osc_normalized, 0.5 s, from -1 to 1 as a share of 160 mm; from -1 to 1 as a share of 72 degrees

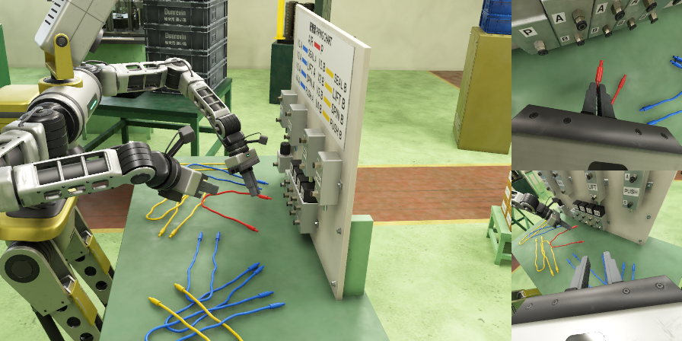R 392 -322 287, 59 62 -51, 72 -69 0, 26. L 537 85 79, 37 -34 -87, -55 -83 10, 4. Base. Camera 383 -1331 758, 10 91 -39, 99 -9 3

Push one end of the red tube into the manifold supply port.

[0.000, 0.000, 0.000, 0.000, 0.000, 0.000, 0.53, 0.020, 0.317, 0.097, -0.112, 0.028, 0.411, 0.99, 0.000, 0.000, 0.000]
